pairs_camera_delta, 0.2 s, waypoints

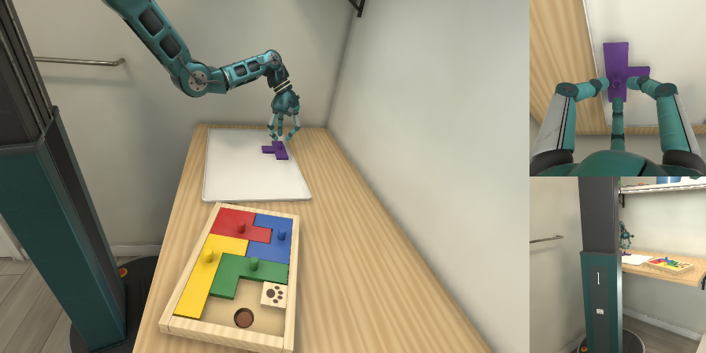R 60 -149 923, -8 83 55, -91 -29 30, 31, tips 0 -24 152, 21 12 152, -21 12 152. Base. Camera 1319, 9 -83 -56

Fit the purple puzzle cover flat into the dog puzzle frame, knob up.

position x=-1 y=+7 z=+11 rotation rx=+0.6 ry=-0.9 rz=-0.4 grip=+1 thumb thumb_x=+0 thumb_y=+1 thumb_z=+0 index index_x=-1 index_y=+0 index_z=+0 middle middle_x=+0 middle_y=+0 middle_z=+0 | base forward=+0 left=+0 turn_left=+0.0
